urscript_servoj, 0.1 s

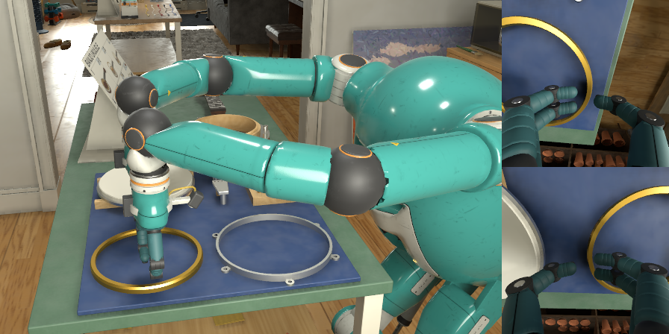R joints 118 42 -71 67 -89 95 146, 624 -80 50, 3 0 -100, 8 100 0, 22, tips 0 -20 129, 12 19 131, -12 19 131. L joints 118 43 -72 63 -89 94 131, 643 108 50, 4 0 -100, 9 100 0, 21, tips 0 20 129, 12 -18 130, -12 -18 130. Torso joints 362. Base. Camera 772 873 568, -33 -85 -41, -93 36 0
servoj([2.0556, 0.7289, -1.2361, 1.1731, -1.5556, 1.6567, 2.5491]) # right
rq_move(210) # right
set_thumb([0.000, -0.020, 0.129]) # right
set_index([0.012, 0.019, 0.131]) # right
set_middle([-0.012, 0.019, 0.131]) # right
servoj([2.0551, 0.7553, -1.2501, 1.0980, -1.5490, 1.6433, 2.2801]) # left
rq_move(212) # left
set_thumb([0.000, 0.020, 0.129]) # left
set_index([0.012, -0.018, 0.130]) # left
set_middle([-0.012, -0.018, 0.130]) # left
set_torso([0.362])
set_base([0.000, 0.000, 0.0000])

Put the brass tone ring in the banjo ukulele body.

servoj([2.0517, 0.7230, -1.2384, 1.1678, -1.5600, 1.6506, 2.5481]) # right
rq_move(209) # right
set_thumb([0.000, -0.021, 0.129]) # right
set_middle([-0.012, 0.019, 0.130]) # right
servoj([2.0486, 0.7581, -1.2511, 1.1012, -1.5525, 1.6361, 2.2793]) # left
set_index([0.012, -0.019, 0.131]) # left
set_middle([-0.012, -0.019, 0.131]) # left
set_base([0.000, 0.000, -0.0001])
